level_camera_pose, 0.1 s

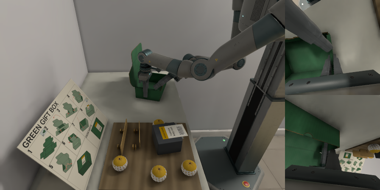R 73 591 955, -80 55 -24, 26 -5 -96, 0. L 12 654 967, 0 100 0, -29 0 -96, 8. Base. Camera 689, -1 56 83, 100 1 0
R518648489420555476526495404000 L503663492500600500471500404008 B500500500

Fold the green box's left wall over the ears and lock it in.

R519654489424560476526495404000 L503666492500600500471500404007
